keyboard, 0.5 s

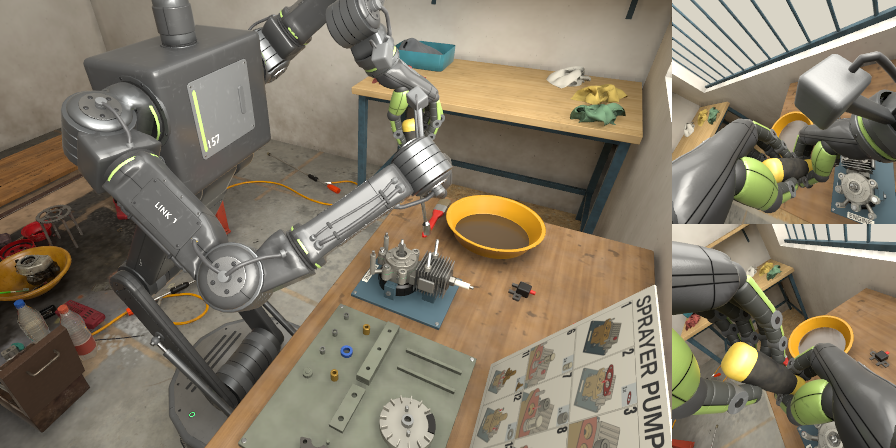R 124 404 703, -41 55 73, 91 21 36, 0, tips 17 49 120, 23 57 124, 6 46 122, -10 43 56, -22 42 51. L 124 333 693, -2 100 1, -98 -2 -18, 25, tips 15 -33 124, 21 -71 125, 4 -75 124, -13 -68 122, -27 -70 109. Base. Camera 1476, -1 60 80, 100 2 0

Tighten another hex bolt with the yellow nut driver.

R> thumb -1 -16 8 index 3 12 5 middle 0 7 3 L> x15 thumb 0 -5 -2 index 0 4 -1 middle 0 2 0
